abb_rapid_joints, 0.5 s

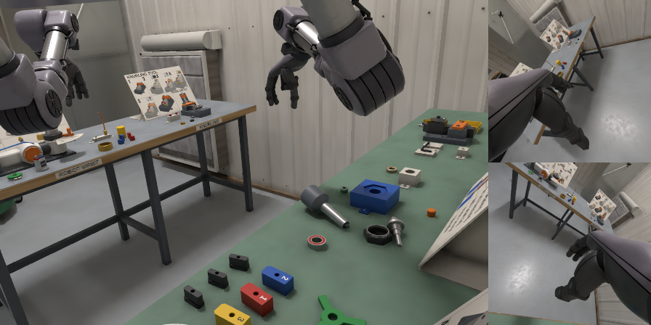R joints 0 31 117 43 -78 -15, 461 -337 246, 0 -1 -100, 86 51 -1, 66, tips 15 7 124, 24 87 126, 5 87 125, -11 40 66, -27 37 60. L joints 22 -5 102 -5 -87 -1, 574 244 294, 0 0 -100, -100 0 0, 96, tips 15 12 123, 26 -105 124, 5 -106 125, -16 -106 122, -40 -102 103. Torso joints 645. Base. Camera -505 -151 455, 93 -6 -36, -10 -99 -8
T_ROB_R: MoveAbsJ [0.1,31.1,117.3,43.2,-77.7,-15.0], vmax, fine, tool0;
T_ROB_R: g_MoveTo 65.6;
T_ROB_R: Set_thumb [15.1,6.6,124.3];
T_ROB_R: Set_index [24.2,87.1,125.6];
T_ROB_R: Set_middle [5.0,87.3,125.1];
T_ROB_R: Set_ring [-11.3,39.9,66.1];
T_ROB_R: Set_little [-27.0,37.4,59.6];
T_ROB_L: MoveAbsJ [22.3,-4.8,101.9,-4.6,-87.2,-0.9], vmax, fine, tool0;
T_ROB_L: g_MoveTo 96.0;
T_ROB_L: Set_thumb [15.0,12.0,123.1];
T_ROB_L: Set_index [25.9,-105.4,124.4];
T_ROB_L: Set_middle [5.0,-106.2,125.3];
T_ROB_L: Set_ring [-16.1,-106.3,121.7];
T_ROB_L: Set_little [-39.7,-102.0,103.2];
Set_torso [644.7];
Set_base [0.0,0.0,0.0];

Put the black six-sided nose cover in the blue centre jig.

T_ROB_R: MoveAbsJ [-15.0,53.7,112.3,80.9,-65.7,-55.5], vmax, fine, tool0;
T_ROB_R: g_MoveTo 65.8;
T_ROB_R: Set_thumb [15.2,6.5,124.3];
T_ROB_R: Set_index [24.3,86.9,125.6];
T_ROB_R: Set_middle [5.0,87.2,124.8];
T_ROB_R: Set_ring [-11.2,39.9,65.4];
T_ROB_R: Set_little [-26.8,37.4,58.9];
T_ROB_L: MoveAbsJ [22.3,-4.8,101.9,-4.7,-87.2,-1.0], vmax, fine, tool0;
